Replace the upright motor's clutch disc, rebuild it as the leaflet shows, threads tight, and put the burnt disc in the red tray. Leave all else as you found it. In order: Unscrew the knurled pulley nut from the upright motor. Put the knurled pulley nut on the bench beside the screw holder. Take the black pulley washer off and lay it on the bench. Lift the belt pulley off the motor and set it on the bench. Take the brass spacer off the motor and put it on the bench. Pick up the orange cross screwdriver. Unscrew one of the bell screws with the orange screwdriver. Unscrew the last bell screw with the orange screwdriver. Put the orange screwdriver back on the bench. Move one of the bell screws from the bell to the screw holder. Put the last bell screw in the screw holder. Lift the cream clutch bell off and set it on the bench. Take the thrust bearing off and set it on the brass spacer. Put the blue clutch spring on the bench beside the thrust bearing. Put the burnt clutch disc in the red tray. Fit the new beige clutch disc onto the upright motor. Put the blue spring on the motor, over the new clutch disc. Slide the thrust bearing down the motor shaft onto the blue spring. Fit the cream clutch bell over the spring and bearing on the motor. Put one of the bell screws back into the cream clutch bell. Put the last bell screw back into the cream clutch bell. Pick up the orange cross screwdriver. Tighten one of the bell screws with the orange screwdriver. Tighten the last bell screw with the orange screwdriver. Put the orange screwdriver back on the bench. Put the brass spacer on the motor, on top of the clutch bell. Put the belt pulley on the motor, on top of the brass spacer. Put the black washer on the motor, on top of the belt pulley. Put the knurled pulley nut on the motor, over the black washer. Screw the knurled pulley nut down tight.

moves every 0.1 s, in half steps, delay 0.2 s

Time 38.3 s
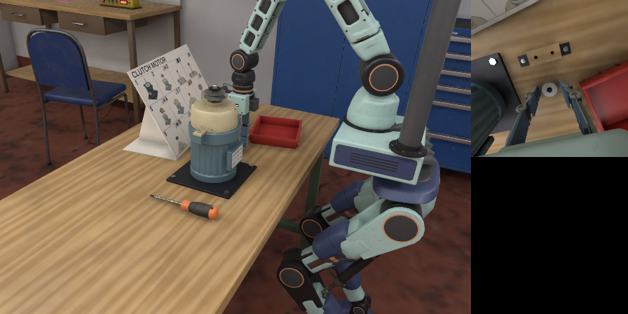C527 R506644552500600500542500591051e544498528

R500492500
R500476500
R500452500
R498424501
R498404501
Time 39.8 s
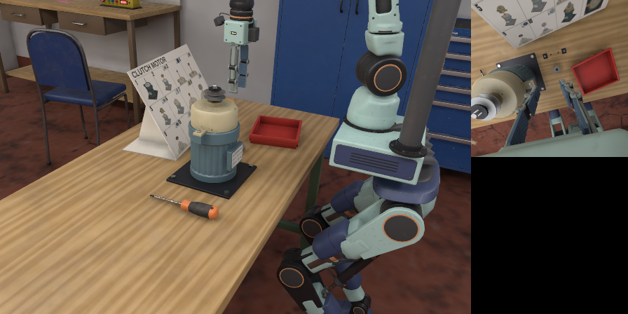C527 R502587542500600501542500591051e579482520

R460438422
R460444422
R460446422
R466464430
R474496446
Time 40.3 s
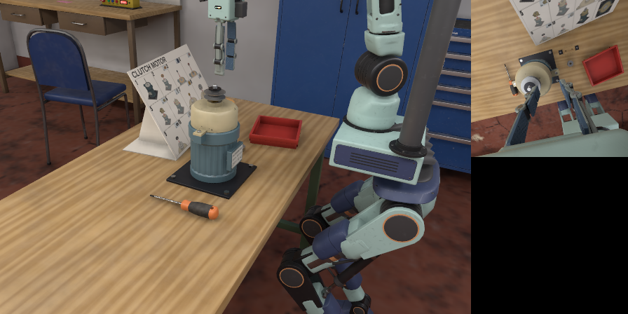C527 R492569522500600501542499591051e578482518

R484522466
R490532485
R497526495
R500512500
hold
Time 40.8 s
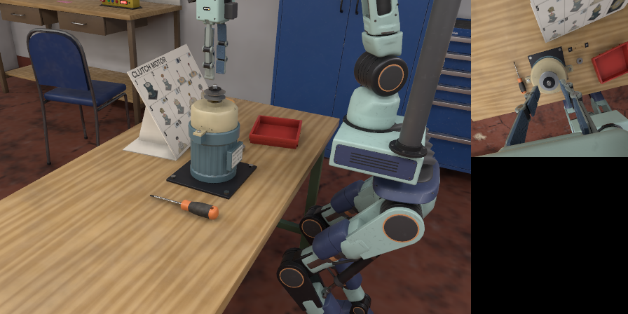C527 R487571511500600501542499591051e573484515

hold
R500500500
R500506500
R500516500
R500528500
R500534500e491502491
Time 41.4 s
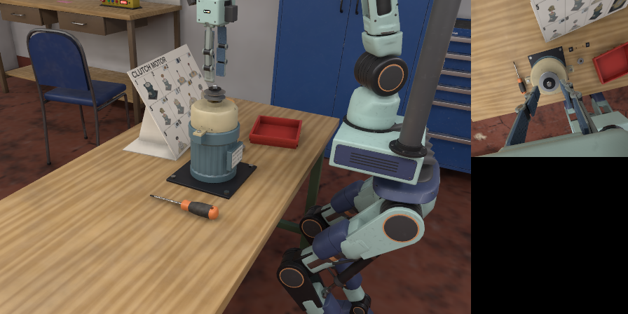C527 R487572511500600500542500591051e572484515

R499528498
R499518498
hold
R501502502
R502500499500498500460
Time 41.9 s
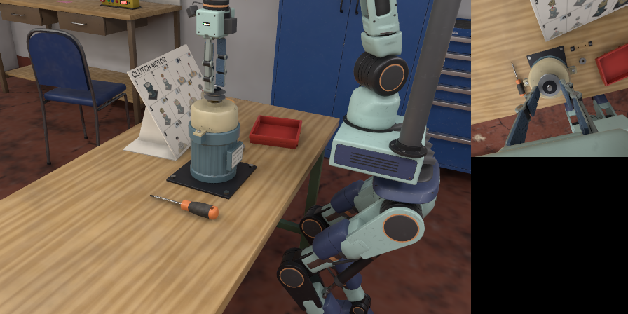C527 R487579511500600500542500591051e571485513

R500500500500498500460
R500500500500500500460
R500500500500500500460
R500500500500500500466
hold
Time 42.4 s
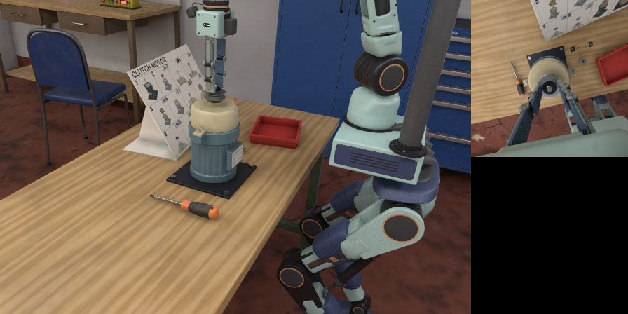C527 R487579511500600500541500591034e571485513

hold
hold
R500484500
R497466499
R486458498
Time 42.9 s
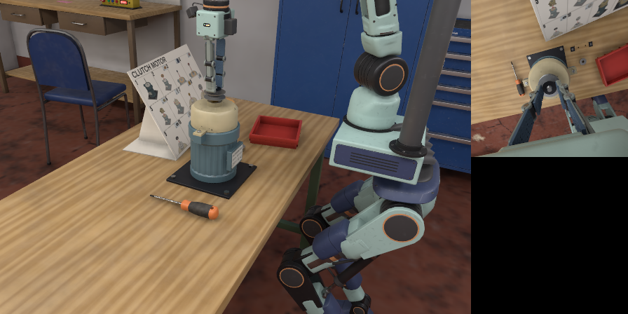C527 R487579511500600500541500591033e571485513

R471468499
R443500496
R419530492
R405548492
R402552494
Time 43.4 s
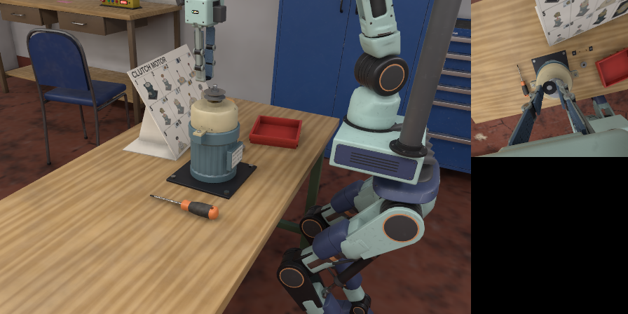C527 R478573510500600500541500591033e566486512

R406560494
R412570493
R424582494
R439592494
R458602496
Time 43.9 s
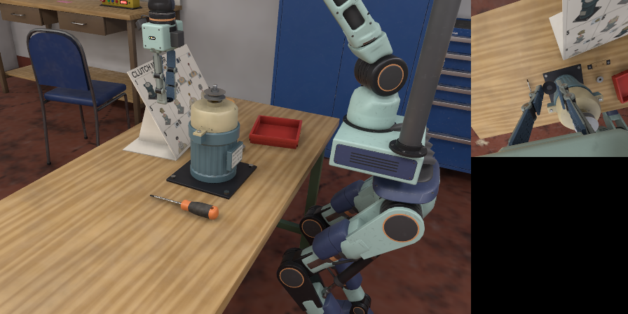C527 R453590508501600500541499591033e540501509

R472608498
R487610500
R498610501
R502612499e473540491
R502608499e472544491
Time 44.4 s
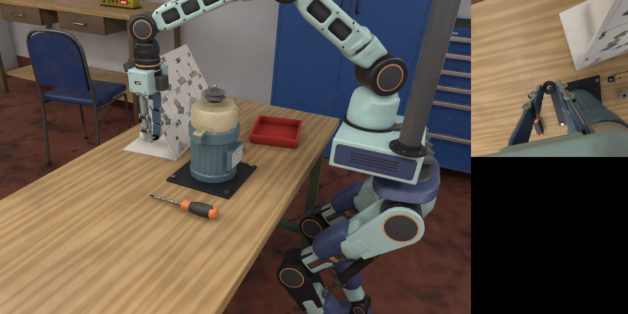C527 R444618507501600500541499591033e526516507

R500592500e475540494
R501570502
R500544500
R500526500
R500510500
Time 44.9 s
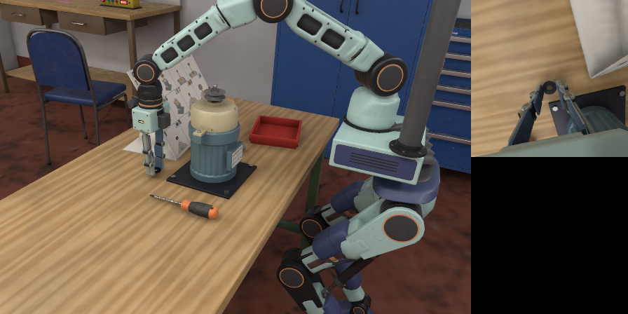C527 R444643507500600500541500591033e519527506

hold
R502504499
hold
R502504499499500498516
hold
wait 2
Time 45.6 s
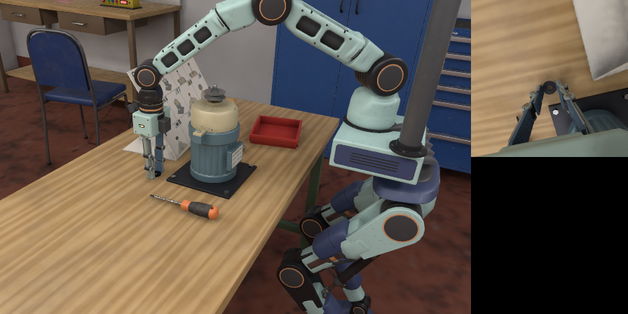C527 R444645507500600500541500591033e518528506

R502500499
R502488499
R500466500500500500500
R498432501
R500406500
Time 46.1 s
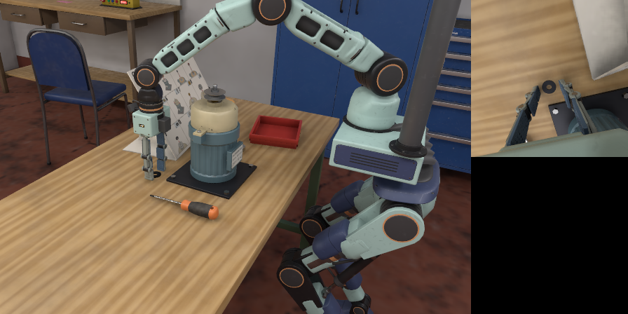C527 R444644507500600500541500591049e519528506

R500392500
R502390499
R509392500
R517392503
R530396503
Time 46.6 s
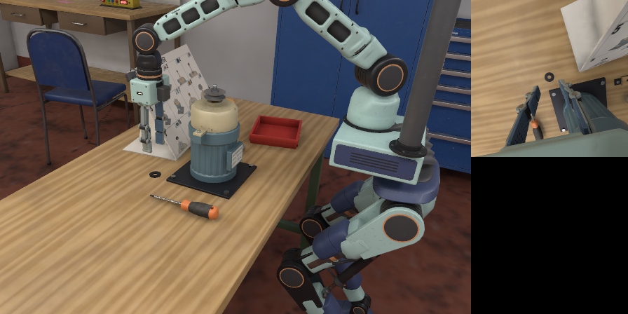C527 R445619507500600500541500591049e526516507

R545402505500500500525
R560408505
R570416506
R580426506501500497500
R588432507
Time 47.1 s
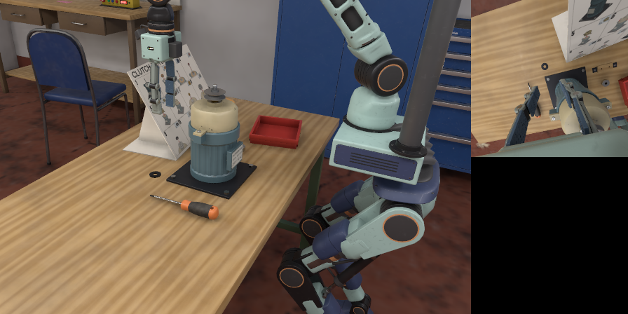C527 R455592508499600500541501591058e541501509

R592436507
R588442507
R576460506
R560478505
R534504501
